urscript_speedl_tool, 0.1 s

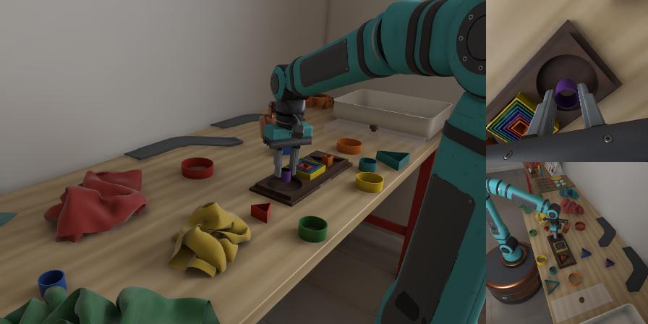R 118 407 906, 0 100 -1, -94 0 -35, 30. Camera 462, 1 39 92, 100 -3 0

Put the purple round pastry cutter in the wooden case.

speedl(in_tool([0.001, 0.000, 0.076, 0.00, 0.00, 0.00]), a=5)
rq_move(190)
